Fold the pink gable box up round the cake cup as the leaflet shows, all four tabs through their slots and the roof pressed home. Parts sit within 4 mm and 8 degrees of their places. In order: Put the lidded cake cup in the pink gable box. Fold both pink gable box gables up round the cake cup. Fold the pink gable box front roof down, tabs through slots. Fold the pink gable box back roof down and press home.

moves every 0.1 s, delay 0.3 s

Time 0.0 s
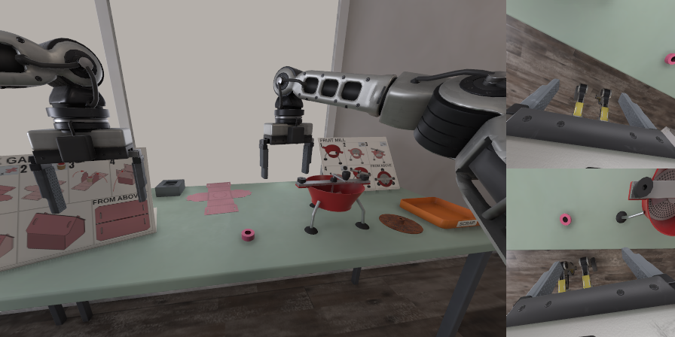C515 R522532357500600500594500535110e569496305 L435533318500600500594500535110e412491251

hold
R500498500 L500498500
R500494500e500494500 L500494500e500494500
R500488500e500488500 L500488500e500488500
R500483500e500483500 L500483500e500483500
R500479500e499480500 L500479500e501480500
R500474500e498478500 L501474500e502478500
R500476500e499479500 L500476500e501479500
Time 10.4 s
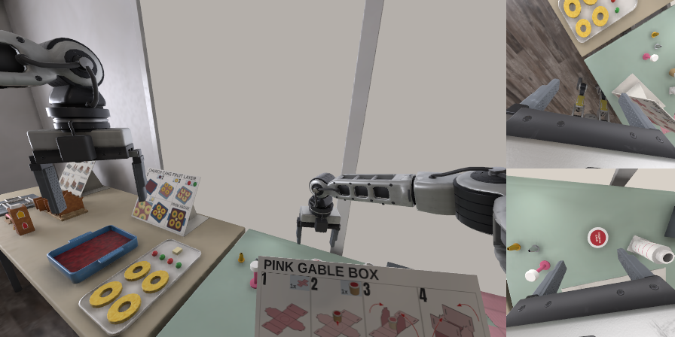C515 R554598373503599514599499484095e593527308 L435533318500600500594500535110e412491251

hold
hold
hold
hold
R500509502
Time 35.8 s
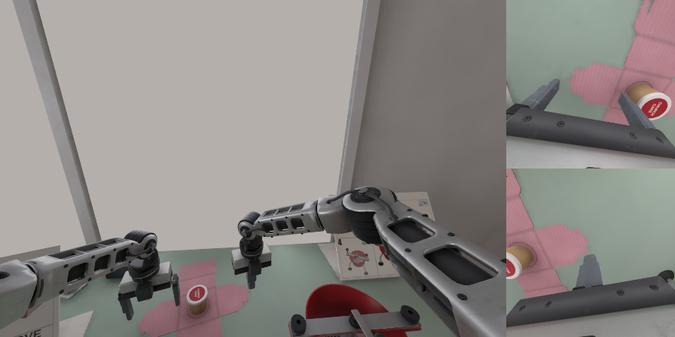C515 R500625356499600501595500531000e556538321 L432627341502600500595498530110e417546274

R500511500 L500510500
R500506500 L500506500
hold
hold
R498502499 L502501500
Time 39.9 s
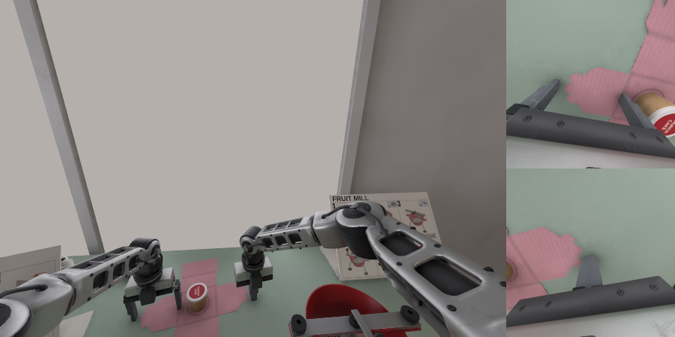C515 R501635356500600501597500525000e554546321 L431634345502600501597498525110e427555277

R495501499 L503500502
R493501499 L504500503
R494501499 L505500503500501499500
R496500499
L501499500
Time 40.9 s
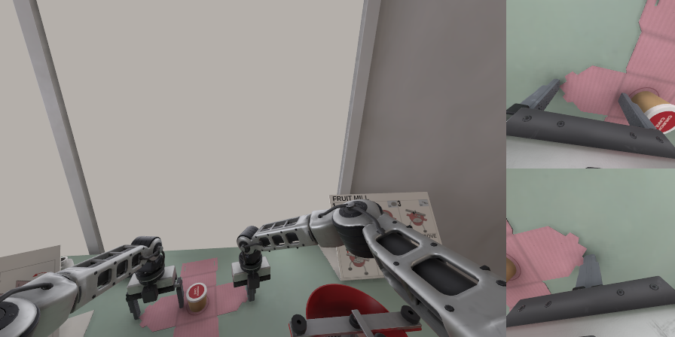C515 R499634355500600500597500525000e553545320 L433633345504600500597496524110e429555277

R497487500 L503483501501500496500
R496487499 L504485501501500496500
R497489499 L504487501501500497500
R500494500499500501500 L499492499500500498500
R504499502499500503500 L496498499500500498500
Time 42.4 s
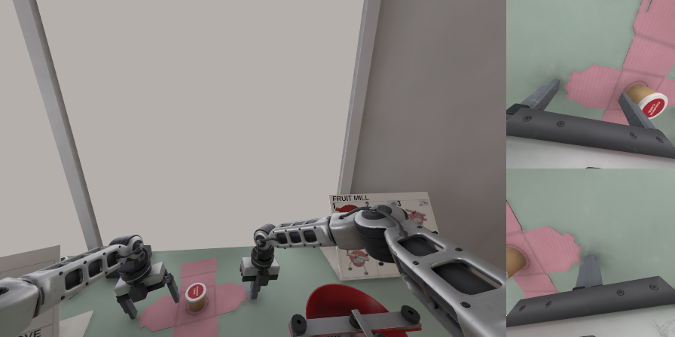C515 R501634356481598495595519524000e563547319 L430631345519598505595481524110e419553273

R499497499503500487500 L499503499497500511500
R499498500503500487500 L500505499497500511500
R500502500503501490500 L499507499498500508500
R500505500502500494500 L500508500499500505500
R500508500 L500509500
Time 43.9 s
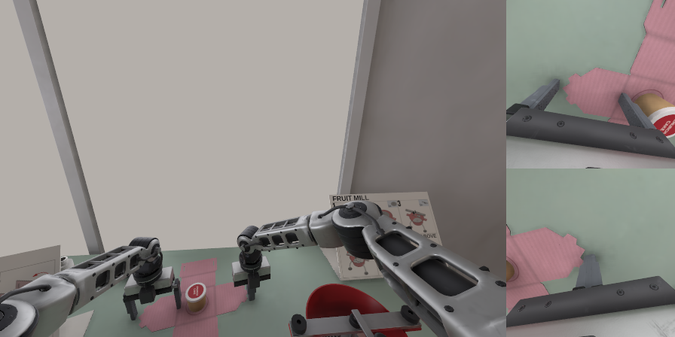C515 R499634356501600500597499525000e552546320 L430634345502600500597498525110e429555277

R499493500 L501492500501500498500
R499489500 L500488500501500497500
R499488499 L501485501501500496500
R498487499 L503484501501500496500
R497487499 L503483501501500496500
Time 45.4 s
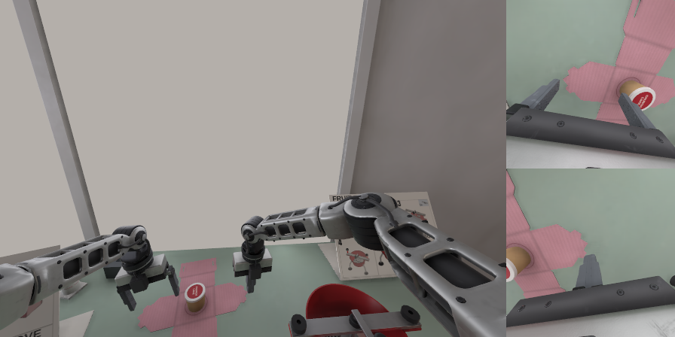C515 R499627356492600498596508525000e557541321 L430624345515599504596484524110e418549274

R499507499 L502507500500500499500
R500502500 L501502500
hold
hold
R500498499502500493500 L500501500499500506500
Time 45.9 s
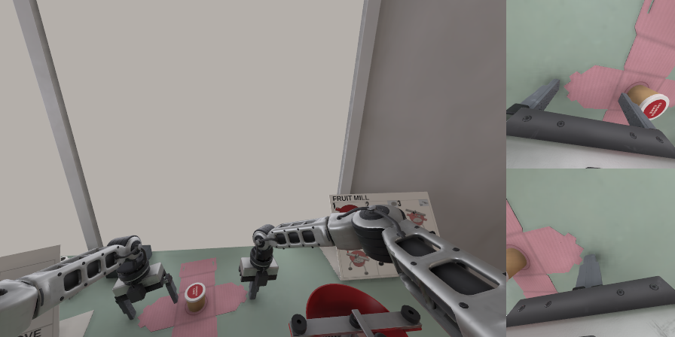C515 R500634356481598495595520525000e562547320 L429631345519598505595480524110e419554273

R500496498503500487500 L500502500497500512500
R499497498503501487500 L501504499497500512500
R501502499503501490500 L501507499498500509500
R501506500502500494500 L501509500
R500507500 L500509500
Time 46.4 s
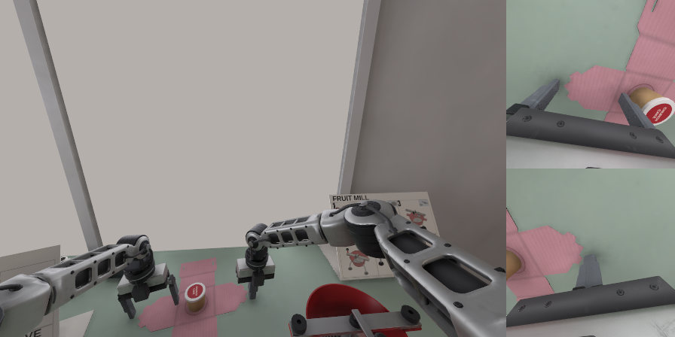C515 R500633355493600498597507525000e558545320 L429631345508600502597491524110e422553275

R500506500 L500506500
L501503500500500500500
hold
L501503500
hold
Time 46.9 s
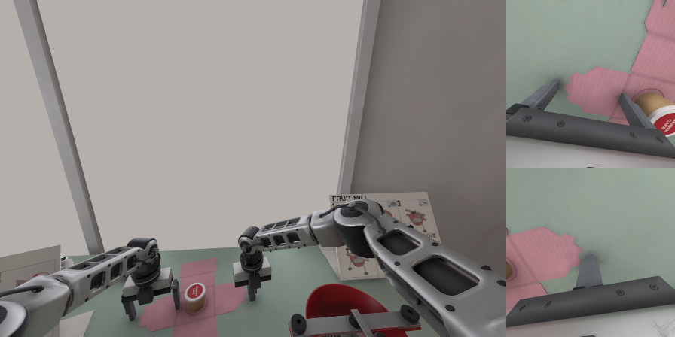C515 R500634356500600501597500524000e553545321 L429634345502600501597498525110e426555276

R497502499 L503501500
R495501498 L505500500500501499500
R492501498 L506500501
R493501498 L506500502
R495500498
L503499501500500499500
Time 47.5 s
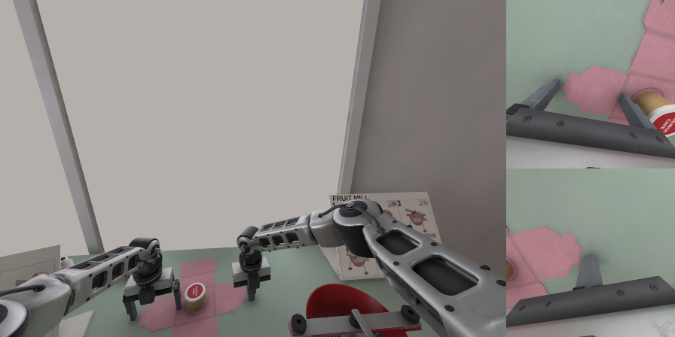C515 R500634355501600500597499525000e553545320 L430634344501600500597498524110e427555276

R497497499 L503496500500500498500
R497494499 L503492500501500497500
R496489499 L504487501501500496500
R496487499 L505484501501500495500
R495486499 L506484501501500495500
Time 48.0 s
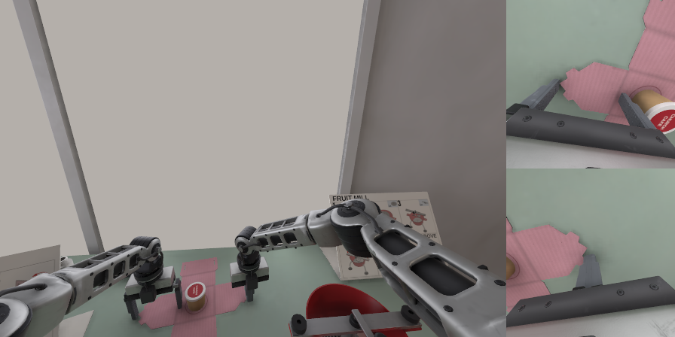C515 R498634355501600500597499524000e552545320 L431633344503600500597497524110e427555276

R494486499 L506484501501500495500e491487499
R493487499 L507484501501501495500
R494488499 L506486501501501496500
R497493499499500503500 L503492500501500496500
R502499500499500504500 L498498499
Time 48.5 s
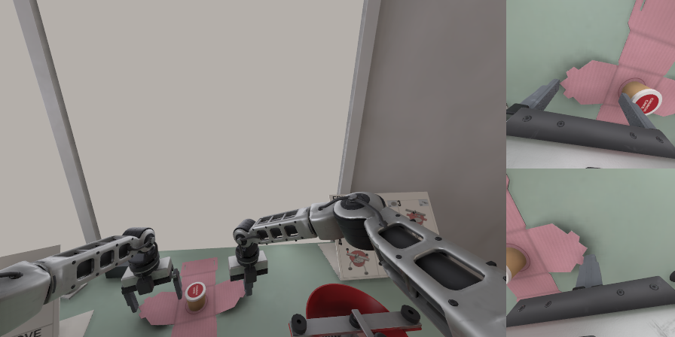C515 R497627354501600500597499524000e552541321 L432625345509600502597491524110e421549275

R505503501499500505500 L495503499500500498500
R506506502499500506500 L494506499500500498500
R507513502497500509500 L493512498501500497500
R506518502497500511500 L492517498501500496500
R504517501498500509500 L495517499501500497500
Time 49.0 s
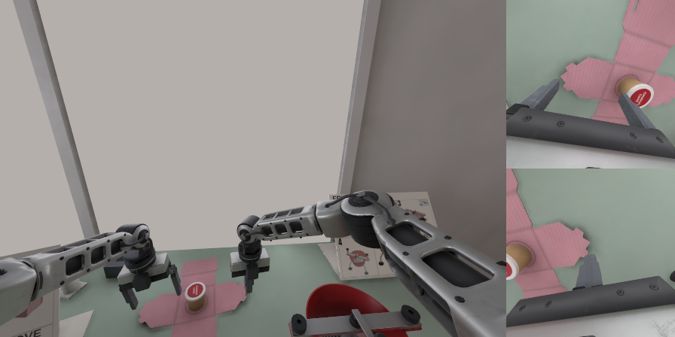C515 R498625355495600499597505524000e556540321 L432623345514599503596486524110e418547274

R500513500499500505500 L500513500501500498500
R499507500 L501508500
R500503500500500501500
hold
hold
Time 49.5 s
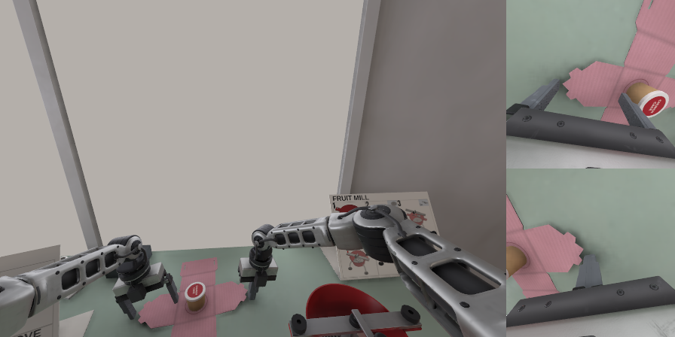C515 R500633355482598495595519524000e562547320 L430630344519598505595480524110e418552273

R497500499500501500500 L502500503500501500500
R494499498500502501500 L504498505500502499500
R495496498499502505500 L504494504501501495500
R497494499498501509500 L501488502502500491500
R497493499497500510500 L502486500502500490500
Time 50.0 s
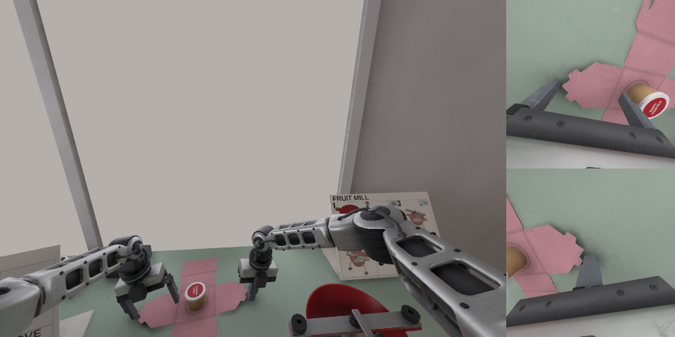C515 R499634355481598495595520523000e562548320 L431630345519598505595480523110e419553274

R496493499497500510500 L504486500502501490500e489502494
R495492499498500511500 L504486500502500489500e489511491
R492488498497500514500 L506482501502500489500e491511492
R488484497497499515500 L509477502502500489500e492505494
R485480497498499512500 L514475503502500493500
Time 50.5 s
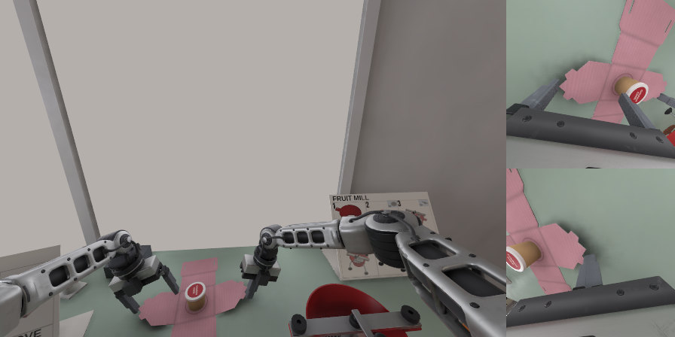C515 R497630354465593492591536520000e568549318 L431624346535594508591465521110e416554272

R482478496499501508500 L518476504
R479480496503503505500e500489502 L521478505
R480486496507505503500 L520484504
R482490495510507503500 L519489504
R482493495512509505500 L518492504
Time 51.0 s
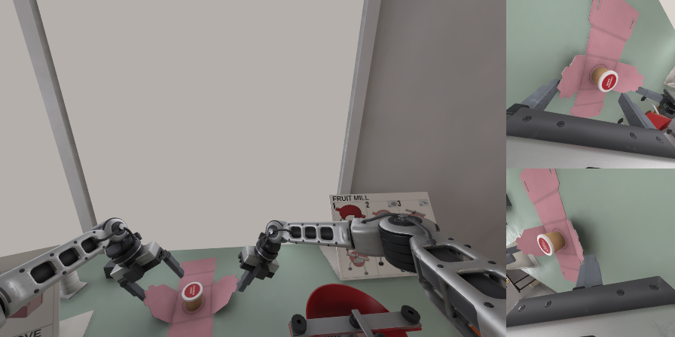C515 R490620353446584490582554519000e573551317 L438611347546588511586453520110e412554270

R479495494512510507500 L520495504500500501500
R476497493511509509500 L522497505499500503500
R475499493509508509500 L523501505498500506500
R477501493507507508500 L521505505498500510500
R485502495505505505500 L515509503497500513500
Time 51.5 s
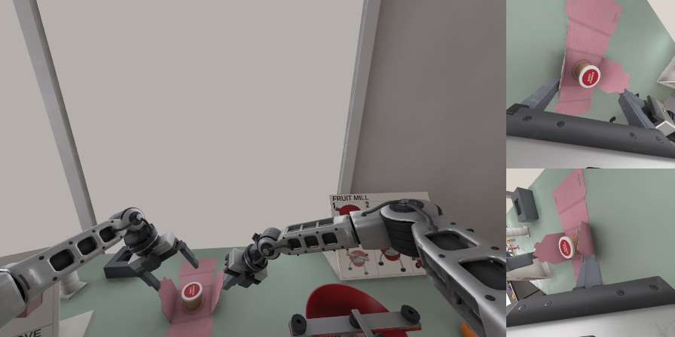C515 R479616350439578515579558518000e574543318 L449606350544589510587454520110e415552272

R495502499 L507510502497500516500
L502511501496500517500
R500500502500501500500 L501511500496500517500
L502509501497500516500
L501508501497500514482
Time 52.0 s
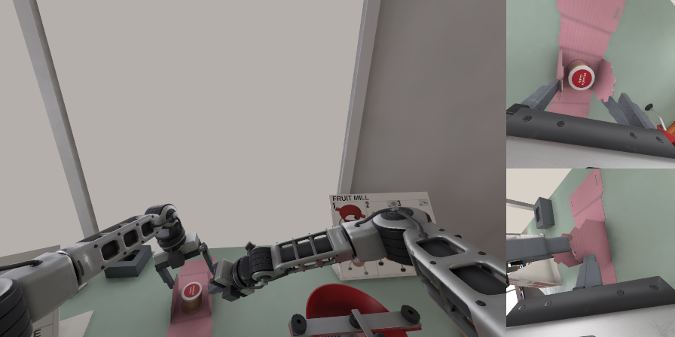C515 R471616347434570527575564517000e571547318 L457610351523597505595476522110e428549278

R506498501500499498500 L501505500498500509500
R514494503499498496515e504480501 L501502499499500503467
R521489505498498494500e505469501 L499501500
R527487507498497492537 L500501500500500500490
R531487507497496490500 L501501500501500500490
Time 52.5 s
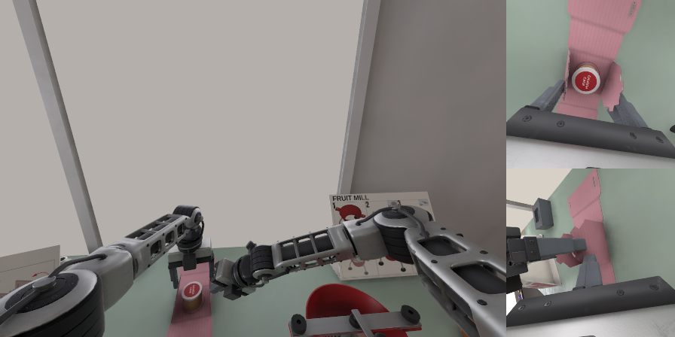C515 R472615347435571527576563517000e571546318 L457614351500600500597500523077e448549281

R532487507496496489521 L500500500501500500496
R526489505496497491500 L499500500500500500500
R519492503497497494500
R510496502498498496500 L501500500
hold
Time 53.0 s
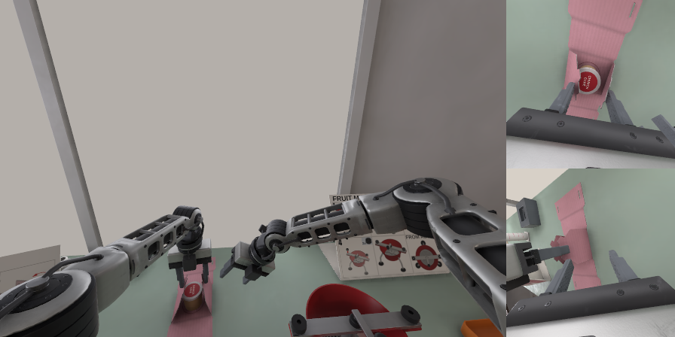C515 R488608351446582520584551519066e577532317 L457614351500600500597500523057e446549281

hold
R500500500
hold
L496500500
L492500499500500500490
L493500498
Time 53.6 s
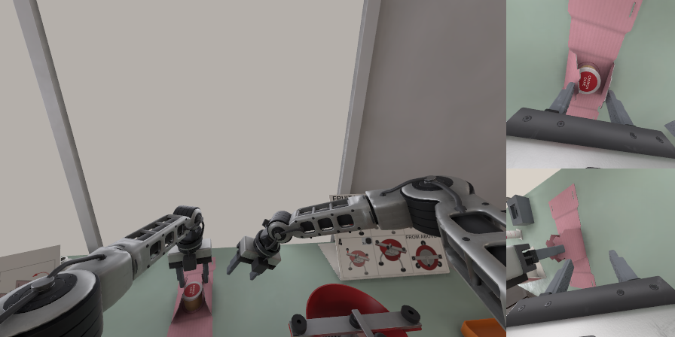C515 R491607352450585516586547520066e579531316 L457614351500600500597500523057e448549281

L497500499500500500491
hold
hold
hold
hold
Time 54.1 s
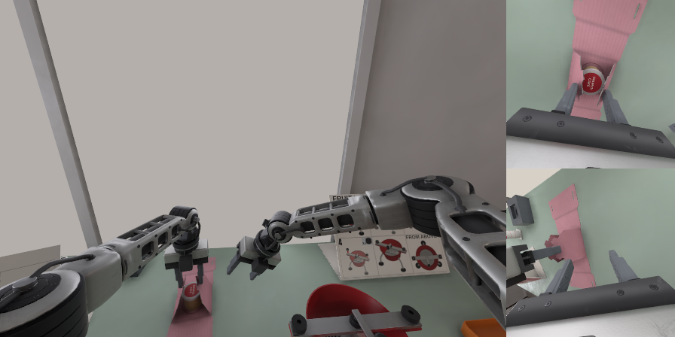C515 R491607352450585516586547520066e579531316 L455614351500600500597500523046e443549281

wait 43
L500500500500500500490
L500500500500500500490
L500500500500500500490
L500500500500500500490
hold
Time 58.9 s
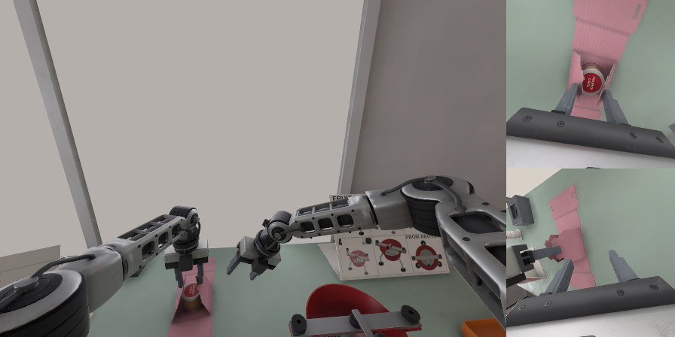C515 R491607352450585516586547520066e579531316 L455614351500600500597500523044e444549281

hold
hold
hold
R508500503497506496500 L500500500500500500506
R518500507494513492500
R526500510491520488500
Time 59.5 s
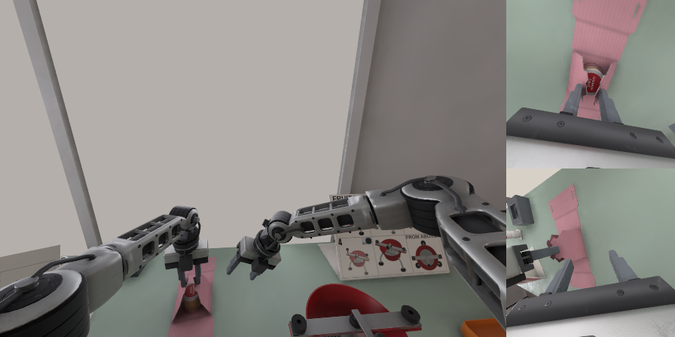C515 R491607352450585516586547520066e579531316 L455614351500600500597500523031e444549281

R533502511487525485500e491486501 L501500499500498500500
R536506512482524487500 L505500497500487500500
R536512513479521492500 L510500495500474500500
R536517512478519496500 L513500495500467500500
R534516512478518499500 L514500494500464500500
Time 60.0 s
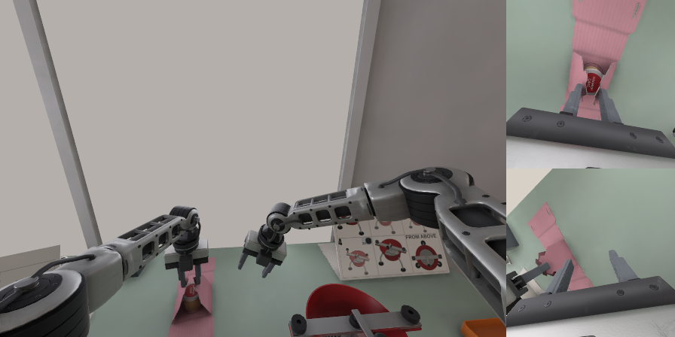C515 R502607356470594515594532489066e577526316 L455614351500600500597500524031e443549281

R533516512478517499500 L514500493500463500500
R530516512479517498500 L514500493500463500500
R519516508487518496500 L515500493500463500500
R508516503497518493500 L515500493500463500500
R498515499505518490500 L515500492500463500500
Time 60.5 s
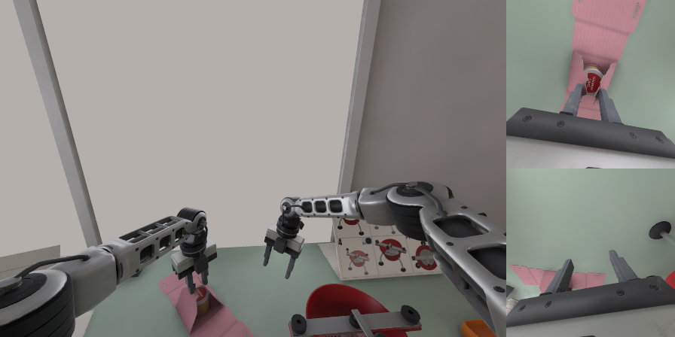C515 R521615363478596484584510447066e574536318 L462614348500600500567500574031e439548280

R493515497509518488500 L515500493500463500500
R491515496510517487500e497493501 L514500493500463500500
R490514496509517488500e494499502 L514500493500465500500
R492512497508514490500e493501502 L511500495500471500500
R494510498506510493500e493502501 L509500496500479500500
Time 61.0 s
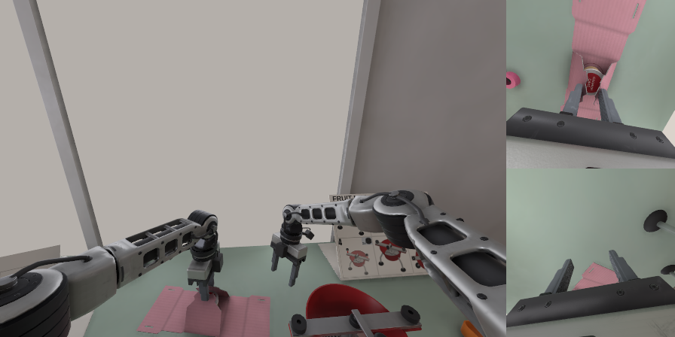C515 R525623364485598486561498421066e570538319 L470614344500600500504500600031e439548280

R497511499503506496500e496508500 L505500498500488500500
R499512499
R500513499 L500500500
R499512500
hold
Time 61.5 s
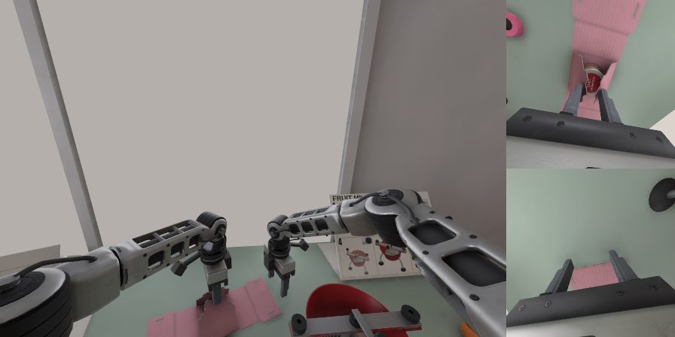C515 R521630362500600500542500409066e567539319 L475614341500600500459500591031e439547280

R500502500
hold
hold
R497501499
R494501497
R492501496
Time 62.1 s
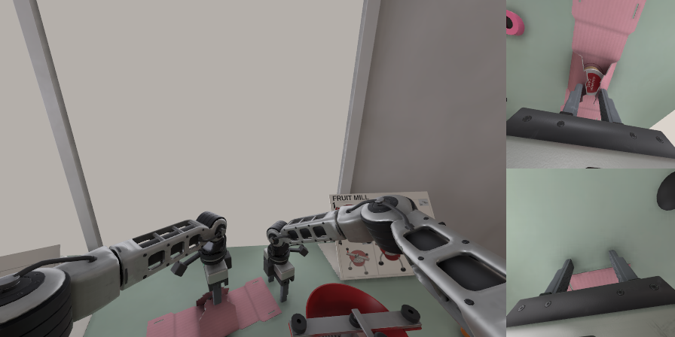C515 R521634362500600500542500409066e566542320 L475614341500600500458500591031e439547280

R492501496
R494501497
R495501498
R496500498
R497499498
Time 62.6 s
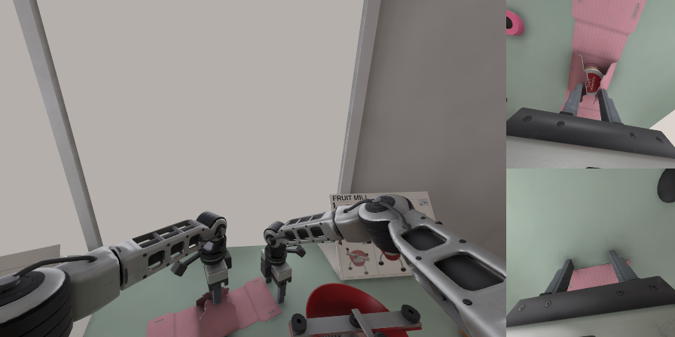C515 R518634361500600500542500409066e564542320 L475614341500600500458500591031e439547280

R497496498499500501500
R498490499499500503500
R497483499497500508500
R495478498494500512500
R493475497493500515500
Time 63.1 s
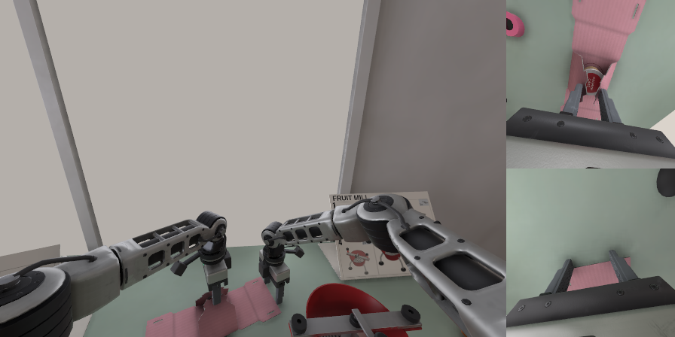C515 R517633360500600500541500409066e564542320 L475614341499600499459500591031e439547280

R491475496493500516500
R490477495494500515500
R491481496494500512500
R494489498496500507500
R498497500499500503500
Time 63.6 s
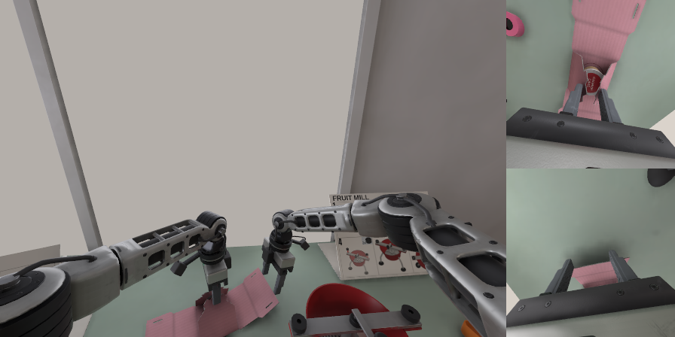C515 R514622359479597490541500409066e573540318 L475614341499600499458500591031e439547280

hold
hold
R497500498497500506500
R494499497494500512500 L500501500
R491498496493500516500
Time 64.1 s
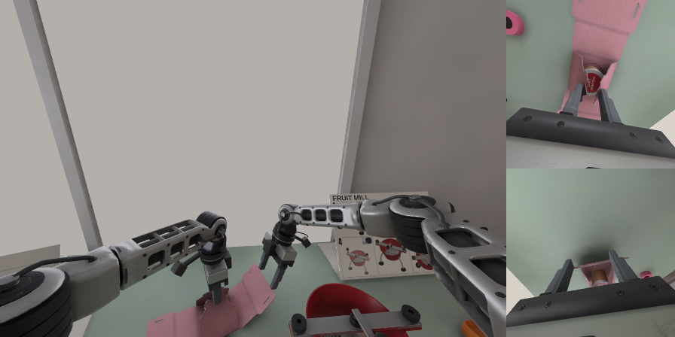C515 R512617358467593485542500409066e576541317 L475614341500600500458500591031e439547280

R487495494493500517500
R481488491495500512500
R475481489497500506500
R475481490
R481487492 L500501500500500500510
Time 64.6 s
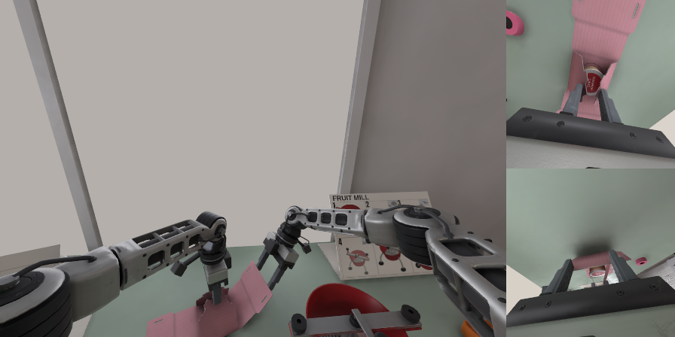C515 R508615356448582476542500409066e579547316 L475614341500600500458500591031e439547280

R491493496 L500501500500500500508
hold
R500500500
hold
hold
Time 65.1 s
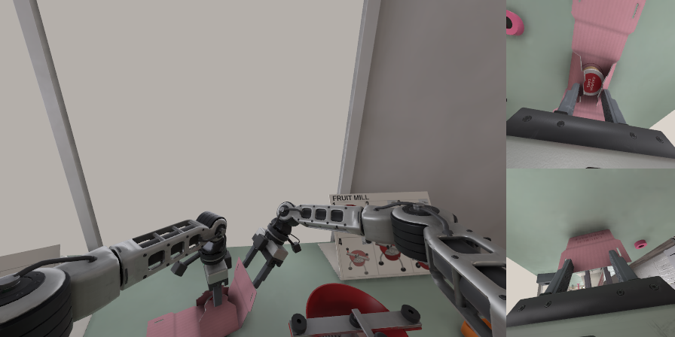C515 R498608351444579474542500409066e577545316 L475614341500600500458500591039e439548280

hold
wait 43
R499500499 L500500500501500498500
R496498498501500499500e498493501 L500499500503500493500
R493496497501500497500 L500499500506500486500
R489494495502500496500 L500498500510500477500
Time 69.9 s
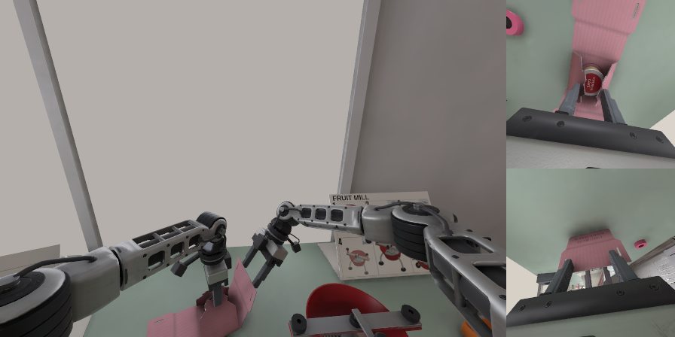C515 R498608351444579474542500409066e577545316 L475614341500600500458500591039e439548280

R486493494502500495500 L499497499513500471500
R485491494502500494500 L499496499514500469500
R485491493503500494500 L499496499514500469500
R487493494502500496500 L499497500513500470500
R488495494501500498500 L498498500513500472500
